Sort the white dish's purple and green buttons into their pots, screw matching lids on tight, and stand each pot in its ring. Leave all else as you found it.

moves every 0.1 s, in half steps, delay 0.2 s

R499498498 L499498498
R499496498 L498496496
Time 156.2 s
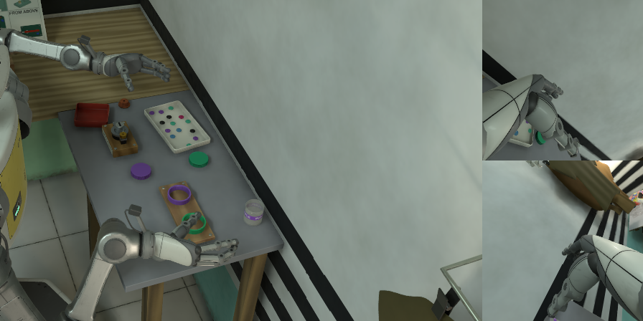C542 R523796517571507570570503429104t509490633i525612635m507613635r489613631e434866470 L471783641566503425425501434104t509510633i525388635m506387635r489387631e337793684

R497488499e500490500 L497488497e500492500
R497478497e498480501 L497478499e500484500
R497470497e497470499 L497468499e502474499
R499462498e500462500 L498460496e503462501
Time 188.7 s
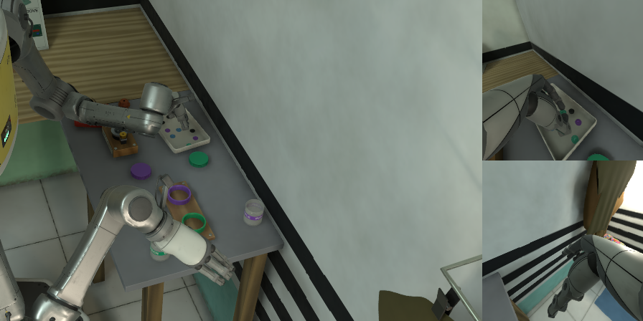C542 R518786489530586541581500441104t509490633i525612635m507613635r489613631e432793431 L500823642543590506515500401002t517463622i519437624m507452569r489454561e403807638

L490498393497526497500e501510471
L490498393498526496500e504510470
L490498393499528498500e500514456
L492496392497528499500e503514451
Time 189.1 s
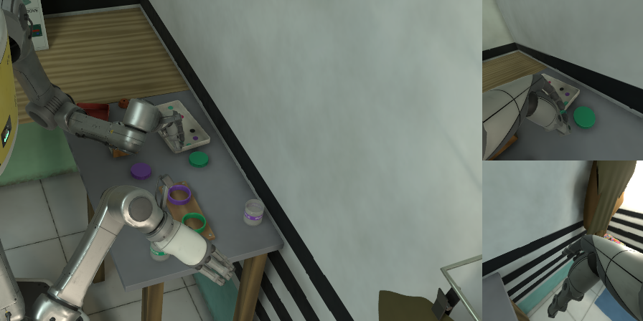C542 R518786489530586541581500441104t509490633i525612635m507613635r489613631e432793431 L498822618545589497495499400002t517463622i519437624m507452569r489454561e402810631

L493496394497526499500e506508458
L491498395499526498500e511506465
L491498395499526498500e513504466
L491498395497526497500e515504465
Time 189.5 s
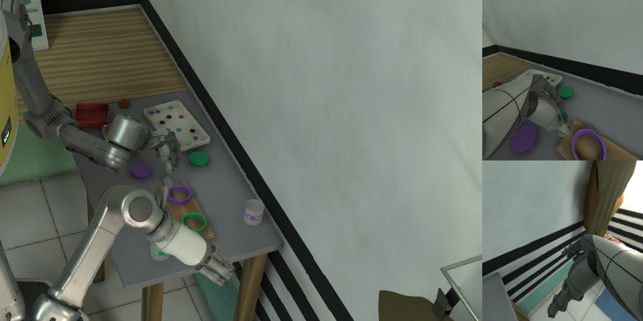C542 R518786489530586541581500441104t509490633i525612635m507613635r489613631e432793431 L496822594545589488476499403002t517463622i519437624m507452569r489454561e403812622

L491496395497526497500e517502464
L491496395499528498500e518502462
L491498395499528498500e519500459
L491498395497526499500e522498460
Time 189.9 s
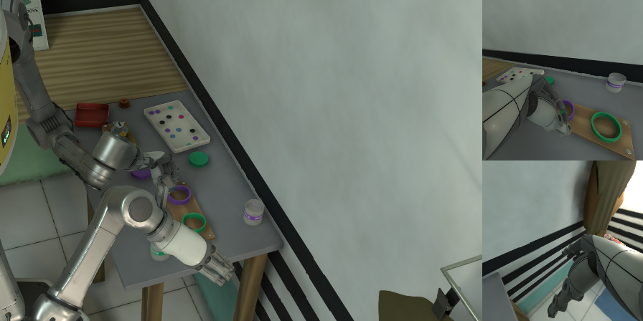C542 R518786489530586541581500441104t509490633i525612635m507613635r489613631e432793431 L495821570543588479457499410002t517463622i519437624m507452569r489454561e406813614

L491496395497526499500e524498459
L491500399497526499500e521496463
L494508417497526497500e516496478
L496516441499526498500
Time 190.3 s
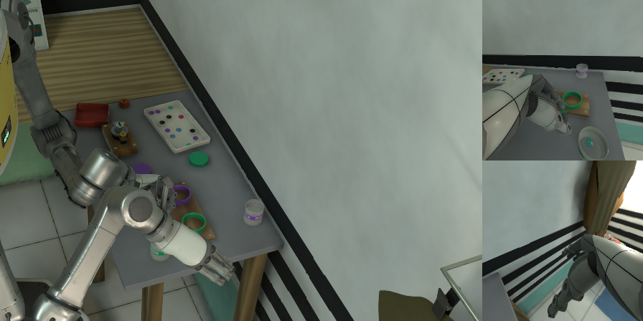C542 R518786489530586541581500441104t509490633i525612635m507613635r489613631e432793431 L493821546539587471440500420002t517463622i519437624m507452569r489454561e411813604

L496512471497516499500
L498504495497506499500
hold
hold
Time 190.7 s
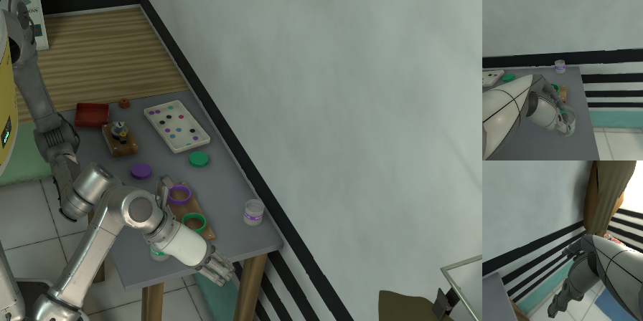C542 R518786489530586541581500441104t509490633i525612635m507613635r489613631e432793431 L492824531535587465428500431002t517463622i519437624m507452569r489454561e413813601

hold
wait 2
L500500504
hold
hold
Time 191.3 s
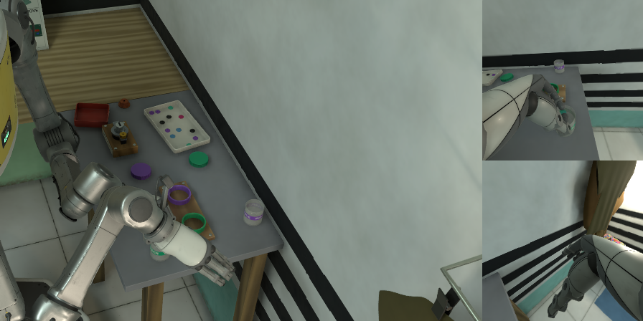C542 R518786489530586541581500441104t509490633i525612635m507613635r489613631e432793431 L492824531535587464427500431002t517463622i519437624m507452569r489454561e413813602

hold
Lt501497499i500502499
Lt500499500i500501500
Lt500501500i500499500
Li500499500
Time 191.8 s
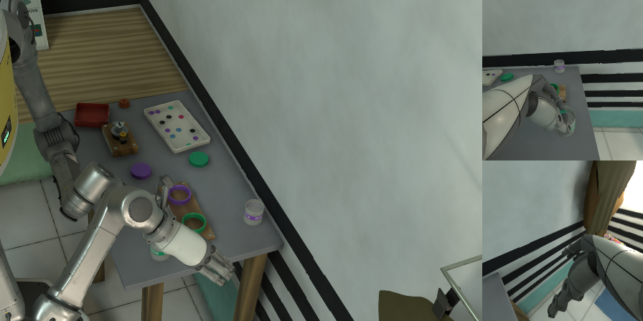C542 R518786489530586541581500441104t509490633i525612635m507613635r489613631e432793431 L492824532535587464427500431002t517463622i519437624m507452569r489454561e413813602

Lt500502500i500498500
Lt500503500i500497500m500501502r500501502
Lt500502500m500501506r500501505
Lm500500507r500502507
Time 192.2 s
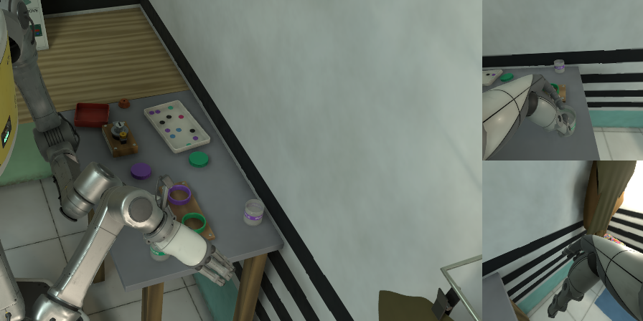C542 R518786489530586541581500441104t509490633i525612635m507613635r489613631e432793431 L492824532535587464427500431004t517464623i519435624m507452570r489454561e413813602

Lm500500507r500501506
Lm500500505r500501505
L498492516500498500500m500500502
L501480541500496500500m500500502
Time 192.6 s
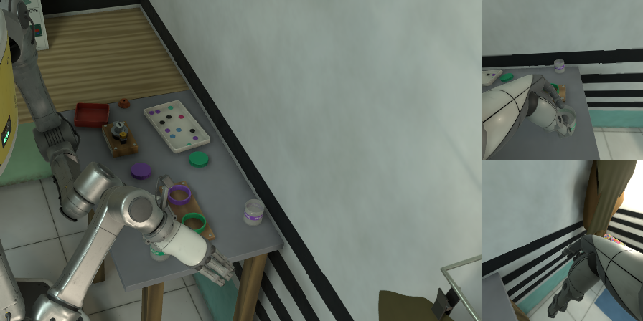C542 R518786489530586541581500441104t509490633i525612635m507613635r489613631e432793431 L492824532535587464427500431006t517466622i519433624m507453578r489456569e413813602

L504480568499494498500e495500544
L506490589499494498500e487498565
L505500602499492498500e478496575
L507504606499492498500e473494577
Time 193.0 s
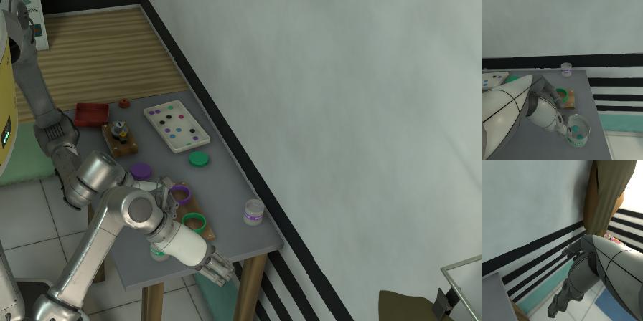C542 R518786489530586541581500441104t509490633i525612635m507613635r489613631e432793431 L493821542536586465430500429006t517466622i519433624m507453580r489457571e412813607

L507506606499494498500e471492578
L507506606499494498500e471488578
L507504606499492498500e469482575
L507504606499492498500e469478573
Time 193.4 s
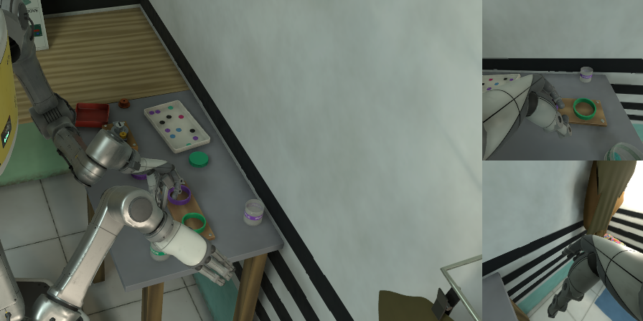C542 R518786489530586541581500441104t509490633i525612635m507613635r489613631e432793431 L495822565539586465433500426006t517466622i519433624m507453580r489457571e406811624

L507504606499492498500e468476571
L507504606499492498500e469474568
L507506606499492498500e467470565
L508504603499494498500e468468562
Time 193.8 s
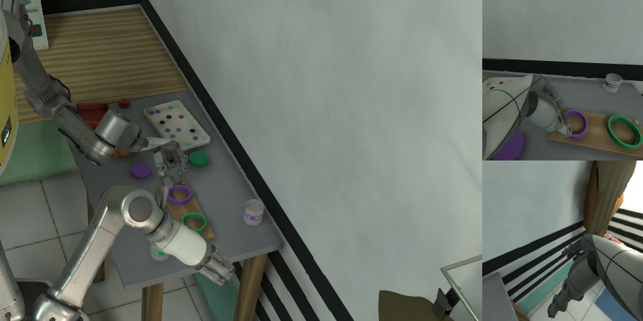C542 R518786489530586541581500441104t509490633i525612635m507613635r489613631e432793431 L497823589541585467437500422006t517466622i519433624m507453580r489457571e399807641

L506504604499494498500e469466559
L506504604501492497500e469464555
L506504604501492497500e471464550
L506504604499492498500e474462546
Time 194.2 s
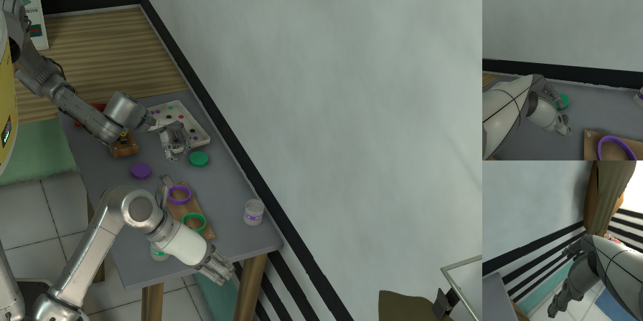C542 R518786489530586541581500441104t509490633i525612635m507613635r489613631e432793431 L499825612543584468441500419006t517466622i519433624m507453580r489457571e391800655

L508504603499492498500e477464543
L508506603501492497500e479464537
L505512592501494497500
L503520571499494498500
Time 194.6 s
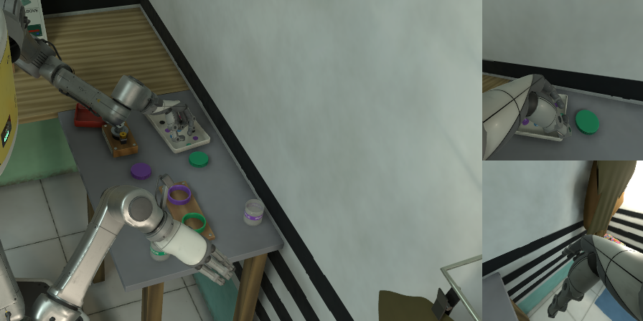C542 R518786489530586541581500441104t509490633i525612635m507613635r489613631e432793431 L502826635546583470445500416006t517466622i519433624m507453580r489457571e385791666

L502518545500494500500
hold
L499500503502498499500
L497498499
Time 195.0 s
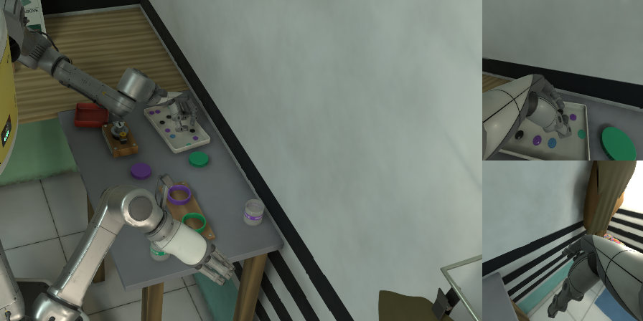C542 R518786489530586541581500441104t509490633i525612635m507613635r489613631e432793431 L503830648548583471449500414006t517466622i519433624m507453580r489457571e382787670

hold
hold
hold
L498498495
hold
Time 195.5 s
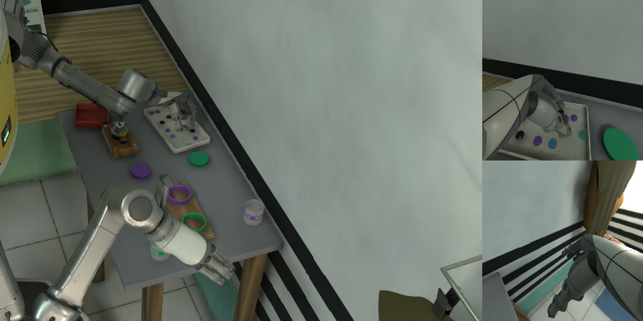C542 R518786489530586541581500441104t509490633i525612635m507613635r489613631e432793431 L503830649548583472449500414006t517466622i519433624m507453580r489457571e381787669

hold
hold
L513504490
L527512482
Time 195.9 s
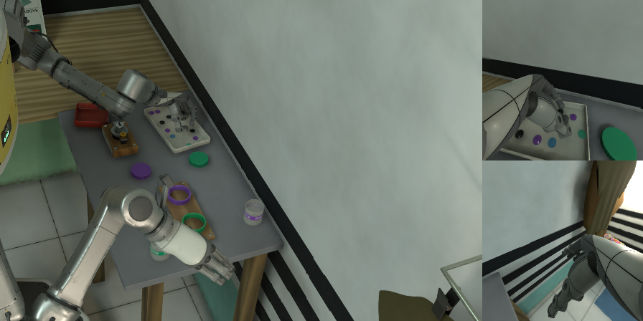C542 R518786489530586541581500441104t509490633i525612635m507613635r489613631e432793431 L503830648548583472449500414006t517466622i519433624m507453580r489457571e381788669

L527520482e531516486
L515524489
L506520493
L498516496
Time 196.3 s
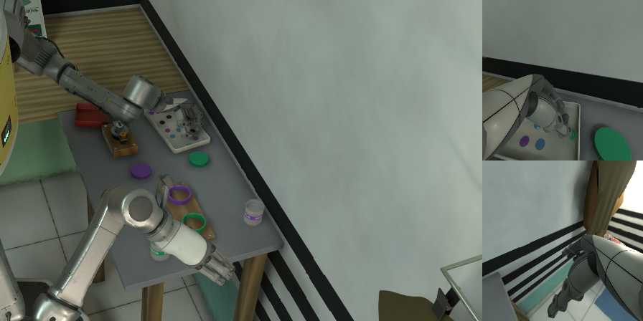C542 R519786489530586541581500441104t509490633i525612635m507613635r489613631e432793431 L508833645548583472449500414006t517466622i519433624m507453580r489457571e386790667

L497508499
hold
hold
hold
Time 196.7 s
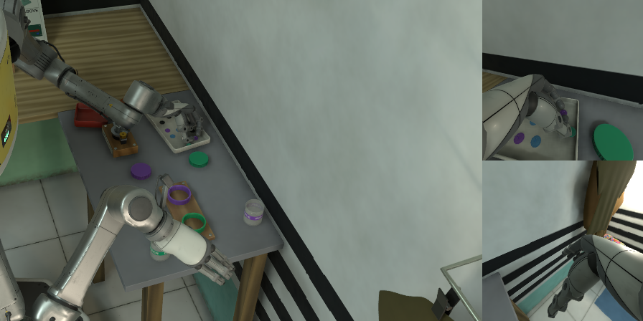C542 R518786489530586541581500441104t509490633i525612635m507613635r489613631e432793431 L508836645548583472449500414006t517466622i519433624m507453580r489457571e387792665

Lt501496500i500504500
L498498501t501495500i500506500
Lt501495500
Lt501495500i501506500
Lt500497499i500504498m500500499
Lt500495497i501506496m500500497r500500497
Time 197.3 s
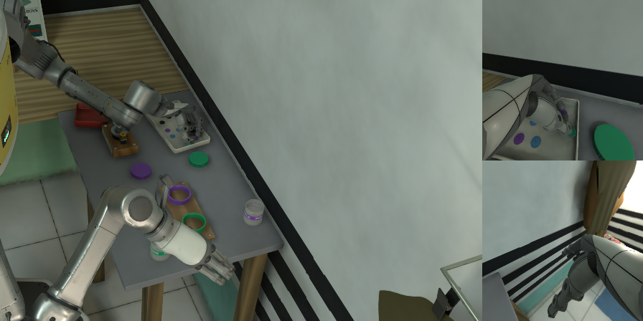C542 R518786489530586541581500441104t509490633i525612635m507613635r489613631e432793431 L508836645548583472449500414001t517462623i519437625m507453580r489457571e387792665

Lt501494497m500500496
Lt501494497r500500497
Lm500500497r500500497
Lt501494498i501505498m500500497r500500497
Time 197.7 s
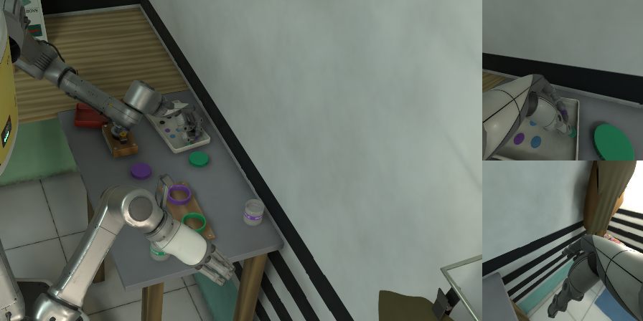C542 R518786489530586541581500441104t509490633i525612635m507613635r489613631e432793431 L508837645548583472449500414001t517463623i519438624m507453578r489457569e387792665

L498494501
L498488501m500500497r500499497
L497478499
L499470498m500500497r500499498
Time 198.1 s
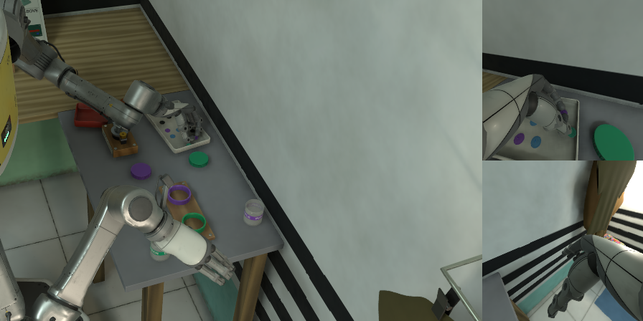C542 R518786489530586541581500441104t509490633i525612635m507613635r489613631e432793431 L508836645548583472449500414001t517463623i519438624m507453574r489457565e387792665

L499464498
L499460498m500499498r500499499e510484518
L499466498
hold
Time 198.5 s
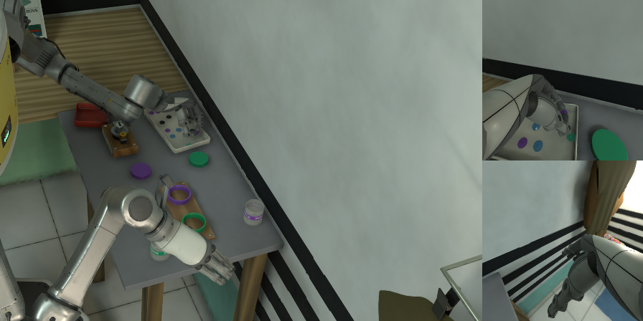C542 R518786489530586541581500441104t509490633i525612635m507613635r489613631e432793431 L508831645548583472449500414001t517463623i519438624m507453571r489456563e387790667

hold
hold
L509484481
L523472457500498500500
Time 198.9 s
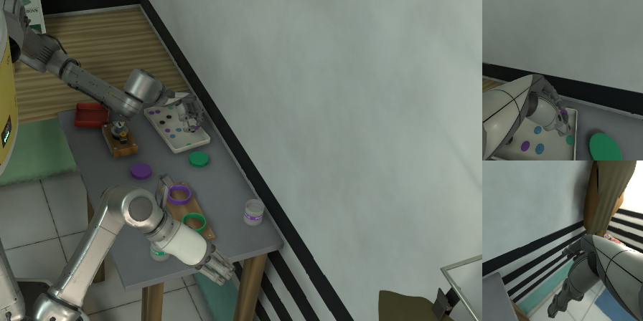C542 R518786489530586541581500441104t509490633i525612635m507613635r489613631e432793431 L508827645548583472449500414002t517463623i519438624m507452570r489455562e388789669

L536476432
L545486417500498500500e571530454
L547492412e577530447
L547496412500498500500e575528441
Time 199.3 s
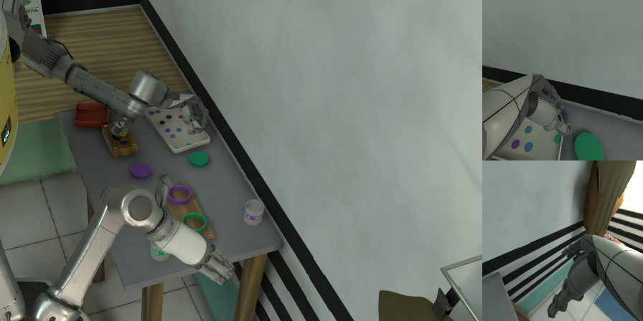C542 R518786489530586540581500441104t509490633i525612635m507613635r489613631e432793431 L513823636548583472450500413002t517463623i519438624m507452570r489455562e395792664

L547498412e575524437
L547494414500498500500e573520433
L547494414e571516432
L547496412499498498500e568510431
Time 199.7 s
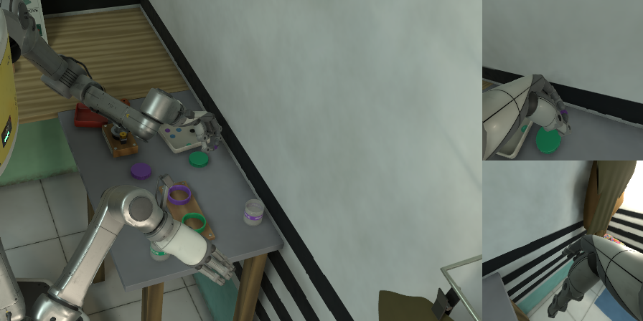C542 R518786489530586541581500441104t509490633i525612635m507613635r489613631e432793431 L524822617549583473451500413002t517463623i519438624m507452570r489455562e411798652

L547496412e567504429
L547496414500498500500e566500427
L547496414500498500500e566496425
L546496415500498500500e561492425
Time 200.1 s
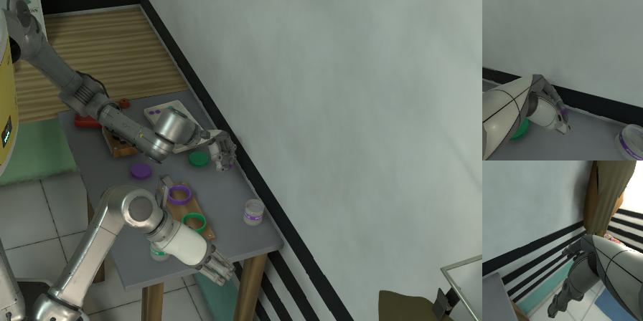C542 R518786489530586541581500441104t509490633i525612635m507613635r489613631e432793431 L534822598549583474453500412002t517463623i519438624m507452570r489455562e426801637

L546496415e559486426
L545498417499498498500e553482427
L535506435e541484439
L523514453500498500500e527488453
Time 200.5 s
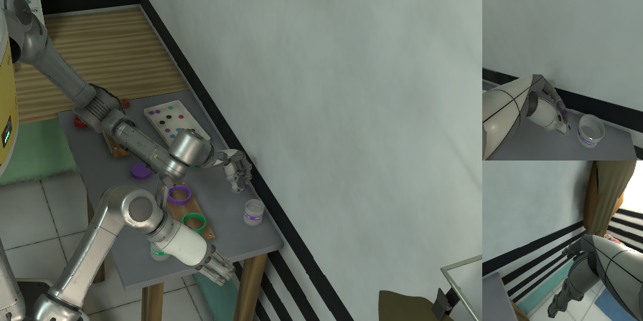C542 R518786489530586541580500441104t509490633i525612635m507613635r489613631e432793431 L545821579549583475454500411002t517463623i519438624m507452570r489455562e439799620

L512510477
L502504495
hold
hold
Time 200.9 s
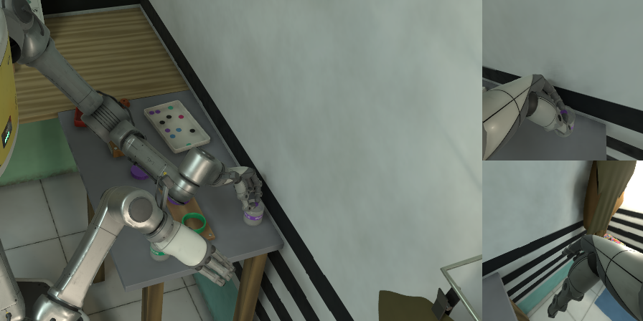C542 R518786489530586541581500441104t509490633i525612635m507613635r489613631e432793431 L551824567550583476455500410002t517463623i519438624m507452570r489455562e446796610

hold
hold
L497498503
hold
hold
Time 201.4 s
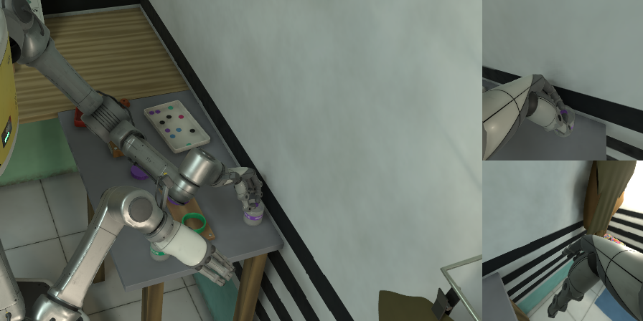C542 R518786489530586541581500441104t509490633i525612635m507613635r489613631e432793431 L551824568550583475455500411002t517463623i519438624m507452570r489455562e445797610

L499498503
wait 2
Lt500497499i500502499
Lt500501500i500501500
Li500499500
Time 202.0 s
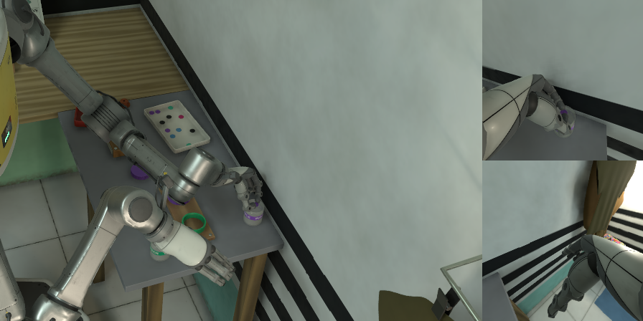C542 R518786489530586541581500441104t509490633i525612635m507613635r489613631e432793431 L552824568550583475455500411002t517463623i519438624m507452570r489455562e445797610

Lt500501500
Lt500501500i500498500
Lt500503500i500496500m500501504r500501503
Lt500502500m500500506r500501506
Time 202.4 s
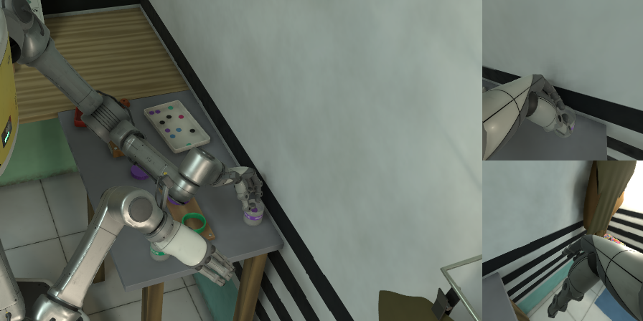C542 R518786489530586541581500441104t509490633i525612635m507613635r489613631e432793431 L552824568550583475455500411003t517464623i519437624m507452570r489455562e445797610

Li499498500m500501508r500501506
Lr500501505
Lm499501504r500501503
Lr500500502
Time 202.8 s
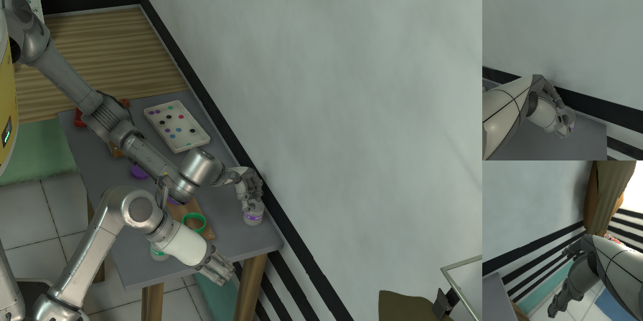C542 R518786489530586541581500441104t509490633i525612635m507613635r489613631e432793431 L552824568550583475455500411007t517466623i518433624m507453577r489456568e445797610

hold
L488490512500496500500m500499501r500500501
L472480532500490504500e496500521
L453480553501486506500e487504536
